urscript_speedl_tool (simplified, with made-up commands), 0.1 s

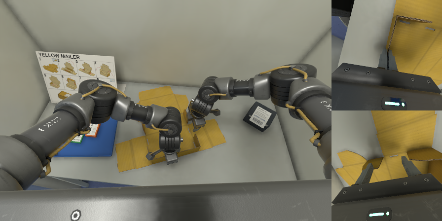R 139 745 392, -4 99 15, 22 16 -96, 79. L 14 756 219, 0 100 1, -25 -1 97, 2. Base. Camera 826, 0 85 53, 100 0 0

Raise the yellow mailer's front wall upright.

right: speedl(in_tool([0.000, 0.072, -0.024, -0.25, -0.01, 0.01]), a=5)
right: rq_move(78)
left: speedl(in_tool([0.000, 0.000, 0.000, 0.00, 0.00, 0.00]), a=5)
left: rq_move(254)
set_base([0.000, 0.000, 0.00])
